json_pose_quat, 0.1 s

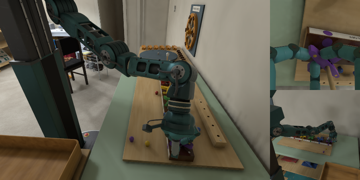R 577 -355 71, 14 13 -98, 26 95 17, 19, tips 0 -17 136, 17 10 137, -15 8 137. Base. Camera 476 -694 476, -10 85 -51, 99 11 -1
{"arm": {"position": [0.577, -0.355, 0.071], "rotation": [0.062, 0.137, 0.986, 0.077], "gripper": 0.019, "thumb": [0.000, -0.017, 0.136], "index": [0.017, 0.010, 0.137], "middle": [-0.015, 0.008, 0.137]}, "base": [0.000, 0.000, 0.000]}

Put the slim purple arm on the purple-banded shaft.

{"arm": {"position": [0.577, -0.355, 0.068], "gripper": 0.004, "thumb": [0.000, -0.016, 0.135], "index": [0.012, 0.006, 0.133], "middle": [-0.011, 0.008, 0.135]}}
